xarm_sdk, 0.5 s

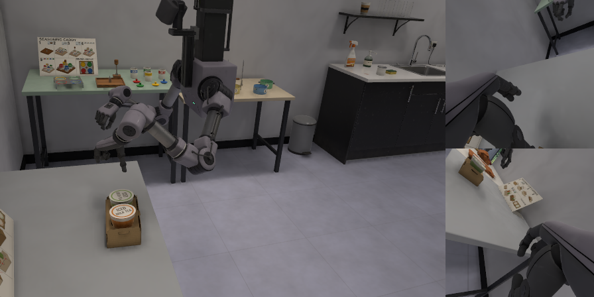R 474 -147 112, 34 14 -93, 61 72 33, 16, tips 15 25 108, 23 68 110, 5 44 75, -11 40 66, -27 37 60. L 528 384 196, 3 -5 -100, -59 80 -5, 96, tips 15 12 123, 26 -106 124, 5 -106 126, -11 -40 66, -27 -38 59. Base. Camera 725 1643 855, -42 -81 -42, -90 42 9
right.set_servo_cartesian([473.7, -146.9, 112.3, 160.6, 9.2, 136.6])
right.set_gripper_position(142)
right.move_thumb(14.9, 24.9, 108.1)
right.move_index(22.8, 68.1, 109.8)
right.move_middle(5.0, 43.7, 74.6)
right.move_ring(-11.3, 40.5, 65.9)
right.move_little(-27.0, 37.3, 59.5)
left.set_servo_cartesian([527.6, 384.2, 195.9, -176.9, -0.2, -143.7])
left.set_gripper_position(850)
left.move_thumb(15.4, 12.1, 123.1)
left.move_index(25.9, -105.6, 124.4)
left.move_middle(5.0, -105.7, 125.6)
left.move_ring(-11.3, -40.2, 65.8)
left.move_little(-27.1, -37.7, 59.0)
base.move(0.0, 0.0, 0.0)

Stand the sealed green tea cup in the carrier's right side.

finish()
